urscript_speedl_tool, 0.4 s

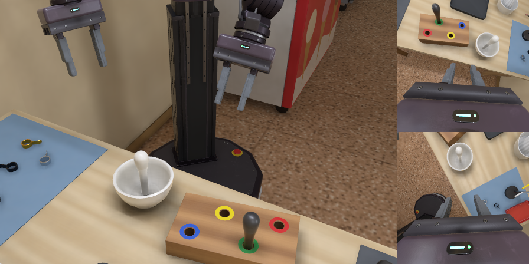R -222 372 708, 19 95 -26, -78 -1 -63, 54. L 61 427 660, -29 82 -50, -93 -13 33, 36. Camera 605, 0 61 80, 100 0 0

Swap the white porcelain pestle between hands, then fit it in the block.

speedl(in_tool([0.026, -0.003, 0.010, 0.06, 0.28, -0.23]), a=5) # right
rq_move(129) # right
speedl(in_tool([0.005, 0.116, 0.161, -0.26, 0.52, 0.46]), a=5) # left
rq_move(173) # left
